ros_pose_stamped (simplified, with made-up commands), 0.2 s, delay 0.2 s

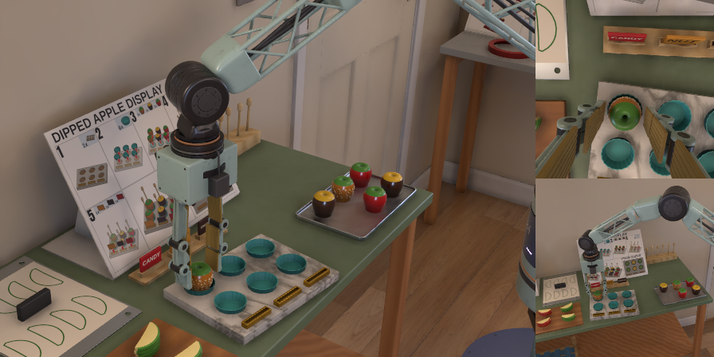R 865 469 66, 0 0 -100, -61 -80 0, 63. Base. Camera 687 1727 918, 4 -88 -47, -100 -6 3
pose: {position: {x: 0.8654, y: 0.4691, z: 0.0657}, orientation: {x: 0.947, y: -0.320, z: -0.001, w: 0.002}}
gripper: {position: 0.0629}
base: {forward: 0.0000, left: 0.0000, turn_left: 0.000}

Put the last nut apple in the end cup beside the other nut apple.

pose: {position: {x: 0.8587, y: 0.4592, z: 0.1222}, orientation: {x: 0.947, y: -0.320, z: -0.001, w: 0.002}}
base: {forward: -0.0001, left: 0.0000, turn_left: 0.000}
